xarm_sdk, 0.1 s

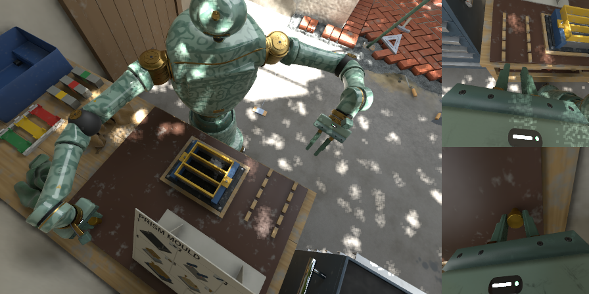R 577 -560 53, 0 0 -100, 71 -71 0, 31. L 543 250 161, 42 -60 -68, -82 -57 -1, 24. Base. Camera 743 -165 815, -40 13 -91, 25 97 3
right.set_servo_cartesian([576.6, -560.3, 52.7, 179.8, 0.2, 45.1])
right.set_gripper_position(236)
left.set_servo_cartesian([543.3, 250.0, 161.1, -179.4, -46.8, -55.7])
left.set_gripper_position(184)
base.move(0.0, 0.0, 0.0)

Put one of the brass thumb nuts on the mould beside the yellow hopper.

right.set_servo_cartesian([575.9, -558.4, 74.2, 179.8, 0.1, 45.1])
right.set_gripper_position(2)
left.set_servo_cartesian([543.1, 250.1, 161.2, -179.4, -46.8, -55.7])
base.move(-0.1, 0.0, 0.0)
